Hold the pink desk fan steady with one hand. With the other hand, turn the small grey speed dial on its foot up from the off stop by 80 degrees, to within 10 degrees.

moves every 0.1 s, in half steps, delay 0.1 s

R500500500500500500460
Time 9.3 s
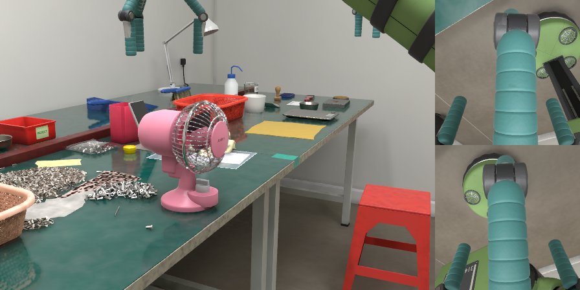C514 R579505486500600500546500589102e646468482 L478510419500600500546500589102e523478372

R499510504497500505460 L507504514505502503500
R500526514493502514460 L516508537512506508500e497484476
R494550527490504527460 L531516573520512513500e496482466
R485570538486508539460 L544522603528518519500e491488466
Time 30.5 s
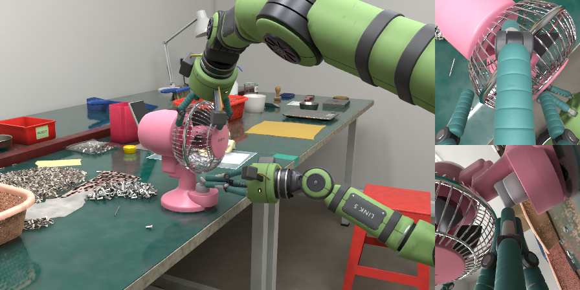C514 R496582493406509532510600501002e606596439 L490545491475574562579478558085e524498389

R486504500
R486504500
R487504501
hold
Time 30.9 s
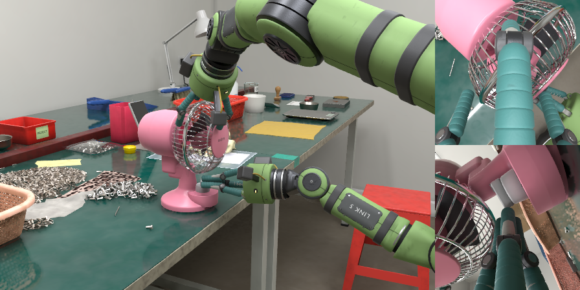C514 R494582492406509532510600501002e604596438 L490545491475574562579478558085e524498389

hold
hold
hold
hold
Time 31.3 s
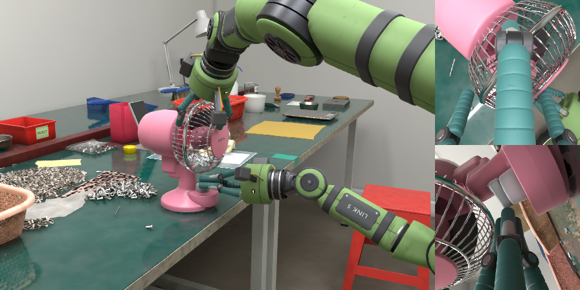C514 R493583492406509532510599501002e604596438 L490545491475574562579478558085e524498389

hold
R496504507
R496506507
hold
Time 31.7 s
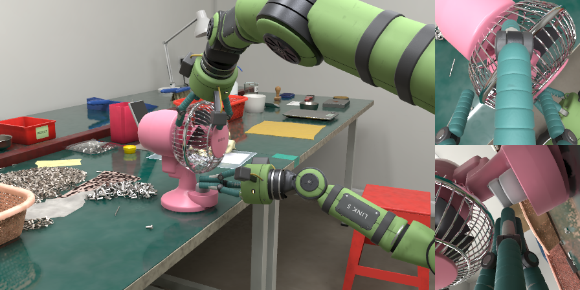C514 R493583492406509532510599501002e603596438 L490545491475574562579478558085e524498389

hold
hold
hold
hold
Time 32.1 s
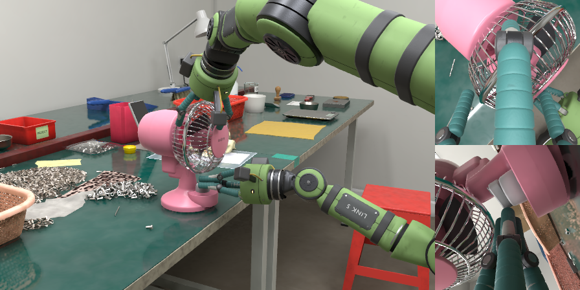C514 R493583492406509532510600501002e604596439 L490545491475574562579478558085e524498389

hold
hold
hold
hold
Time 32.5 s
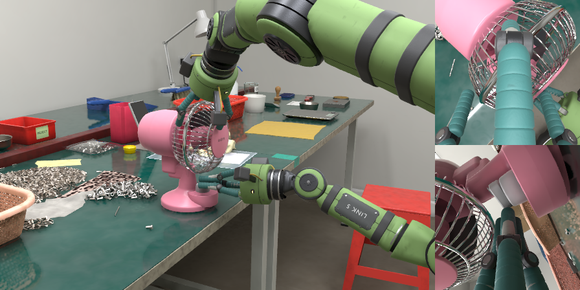C514 R493583492406509532510600501002e604596439 L490545491475574562579478558085e524498389

hold
hold
hold
hold
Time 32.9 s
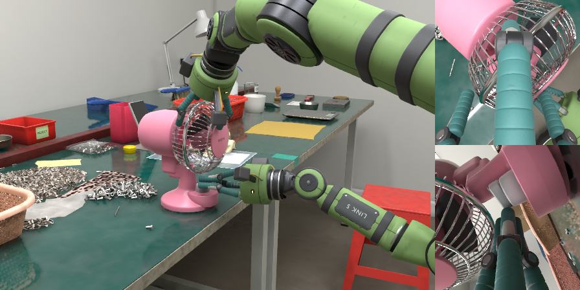C514 R493583492406509532510600501002e604596439 L490545491475574562579478558085e524498389

hold
hold
R509504501
R519504503
R531504515
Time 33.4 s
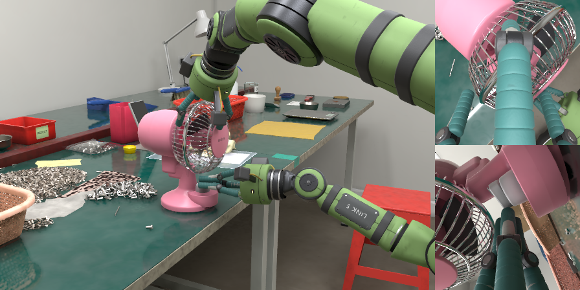C514 R493583492406509532510599501002e604596438 L490545491475574562579478558085e524498389

R534500532
R530502549
R522502558
R508502558
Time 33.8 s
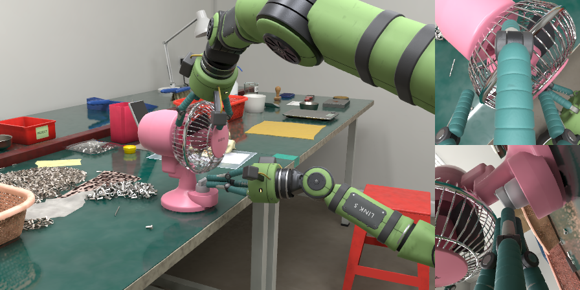C514 R498583496406509532510599501002e609597443 L490545491475574562579478558085e524498389

R496502550
R490502537
R489504524
R488504514
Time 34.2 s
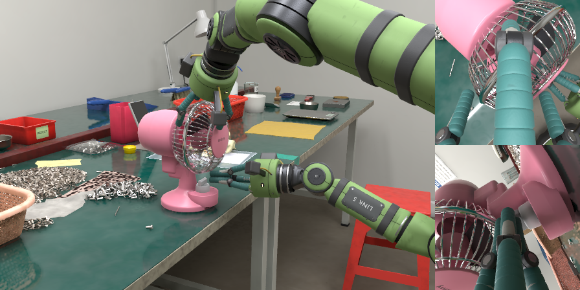C514 R498583503406509531510599501002e608596449 L490545491475574562579478558085e524498389

R490504508
hold
hold
hold
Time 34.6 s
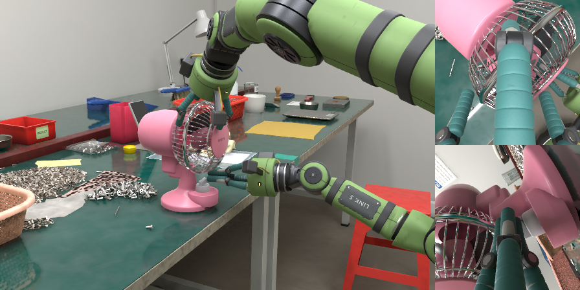C514 R497583504406509532510599501002e608595450 L490545491475574562579478558085e524498389

hold
hold
hold
hold
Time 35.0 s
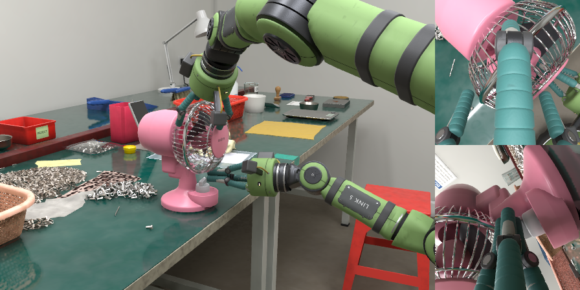C514 R497583504406509532510599501002e608595450 L490545491475574562579478558085e524498389

hold
hold
hold
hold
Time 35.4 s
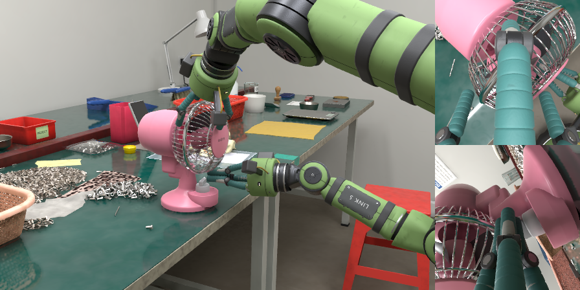C514 R497583504406509532510599501002e608595450 L490545491475574562579478558085e524498389

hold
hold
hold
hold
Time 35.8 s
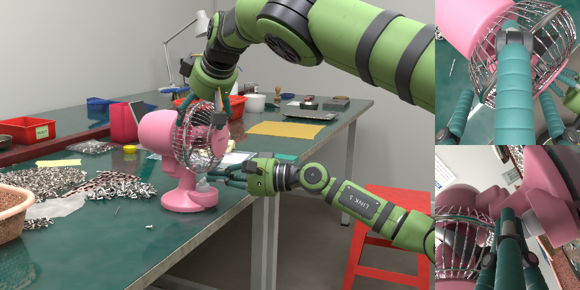C514 R497583504406509532510599501002e608595450 L490545491475574562579478558085e524498389

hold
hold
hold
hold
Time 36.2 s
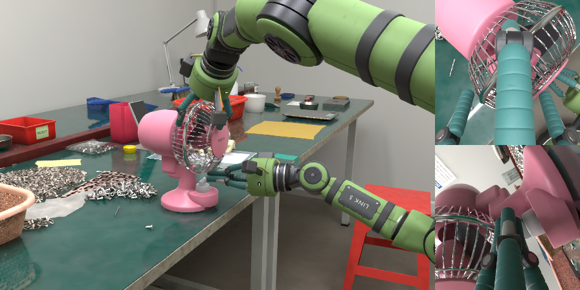C514 R497583504406509532510599501002e608595450 L490545491474574562579478558085e524498389

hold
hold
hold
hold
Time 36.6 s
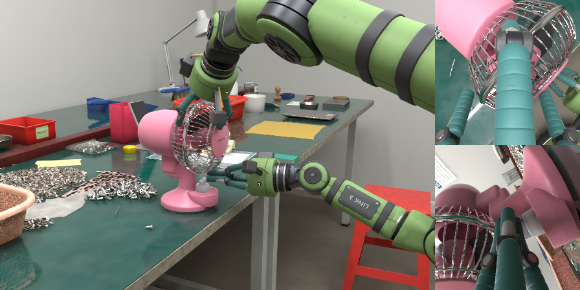C514 R497583504406509532510599501002e608595450 L490545491474574562579478558085e524498389

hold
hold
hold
R506504502
